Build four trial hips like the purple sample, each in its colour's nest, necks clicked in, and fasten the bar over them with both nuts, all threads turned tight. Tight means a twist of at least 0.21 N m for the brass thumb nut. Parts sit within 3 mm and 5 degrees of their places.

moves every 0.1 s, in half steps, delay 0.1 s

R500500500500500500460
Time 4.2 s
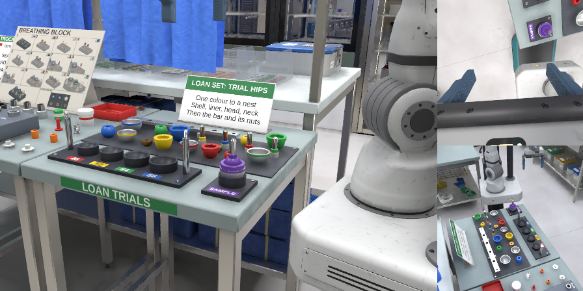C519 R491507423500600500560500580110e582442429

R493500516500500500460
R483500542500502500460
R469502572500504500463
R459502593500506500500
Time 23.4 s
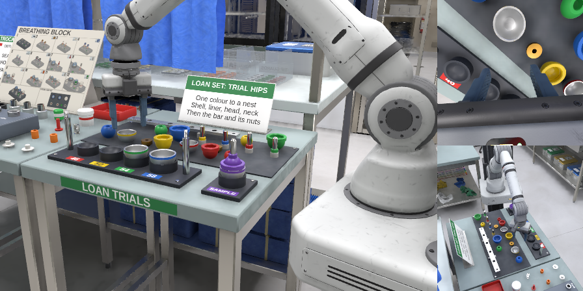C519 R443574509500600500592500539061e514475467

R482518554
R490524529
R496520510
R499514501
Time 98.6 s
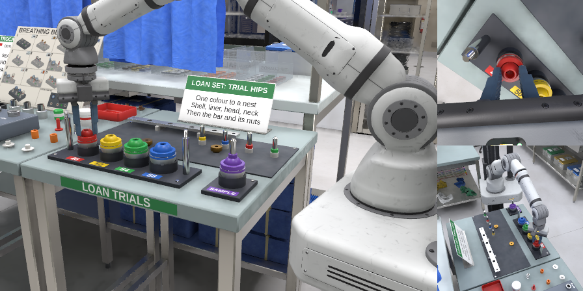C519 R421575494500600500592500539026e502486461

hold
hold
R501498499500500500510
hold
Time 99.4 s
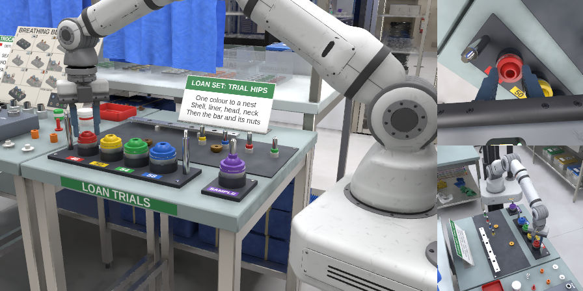C519 R421576494500600500592500539036e502486461

R503474500
R510452501500500500492
R540448507
R574462517
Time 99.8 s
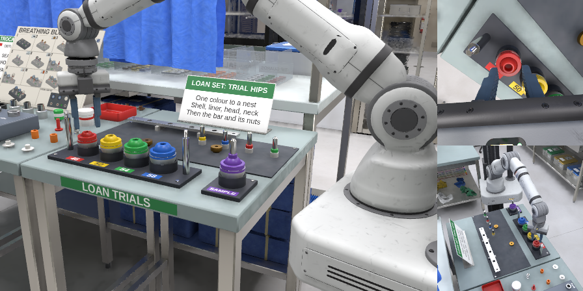C519 R422569494500600500592500539034e503484461

R596474523
R603482522
R604492520
R605494522
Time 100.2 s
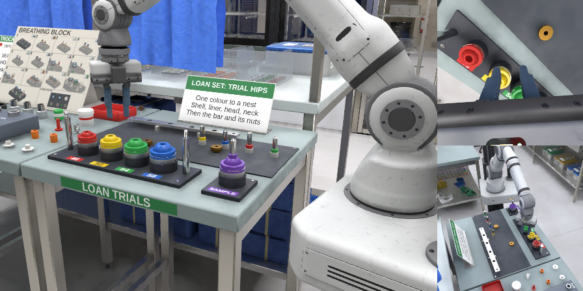C519 R442565499500600500592500539028e516470461

R604496523
R604498523
R604500523
R604500523
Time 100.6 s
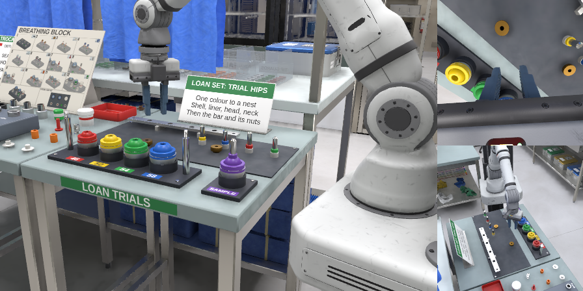C519 R464565504499600500592501539028e530460460

R603500522
R603502522
R604504523
R603508522
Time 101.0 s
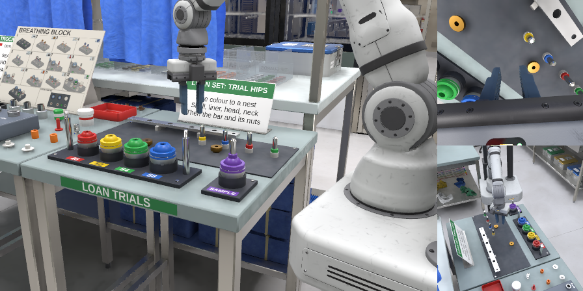C519 R486565508499600500592501539028e542454459

R591518519
R576528516
R544534511
R516534504
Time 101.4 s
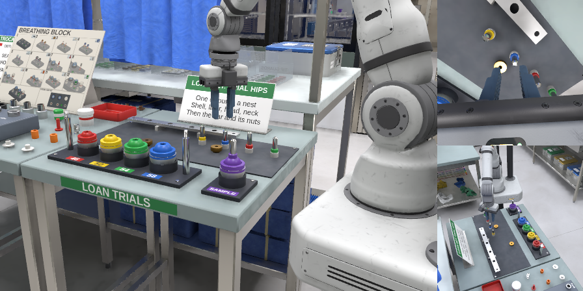C519 R503569512499600500592501539028e550451460

R501528499
R500516500
R500506500
hold
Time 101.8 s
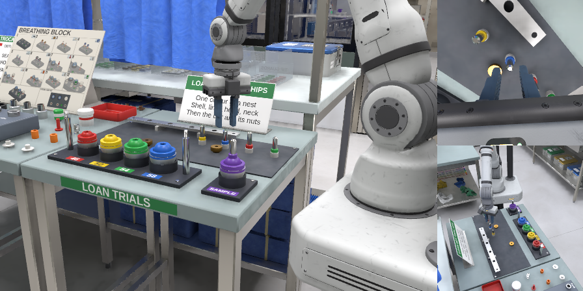C519 R504574512500600500592500539028e549452462

hold
R500500500
R500502500
R500512500
R500522500
